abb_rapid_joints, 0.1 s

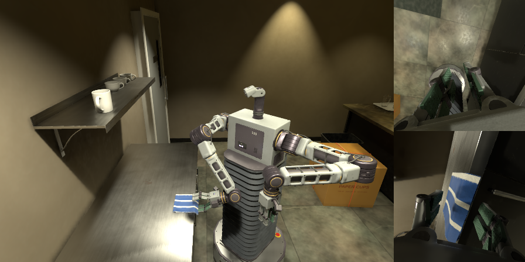R joints 102 -13 -138 97 -115 107 70, 517 -56 0, 68 -69 -26, -18 19 -97, 79. L joints 126 78 -121 121 -82 89 -65, 458 360 140, 0 -1 -100, 96 -27 0, 29. Torso joints 363. Camera 1216 727 944, -62 -67 -41, -73 68 -3
T_ROB_R: MoveAbsJ [101.8,-13.5,-138.4,97.2,-114.6,107.4,69.7], vmax, fine, tool0;
T_ROB_R: g_MoveTo 78.9;
T_ROB_L: MoveAbsJ [125.9,78.5,-121.4,120.9,-81.8,89.5,-65.4], vmax, fine, tool0;
T_ROB_L: g_MoveTo 29.4;
Set_torso [362.7];

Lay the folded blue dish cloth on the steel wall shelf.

T_ROB_R: MoveAbsJ [102.0,-13.6,-138.0,97.4,-114.3,107.7,69.5], vmax, fine, tool0;
T_ROB_R: g_MoveTo 46.8;
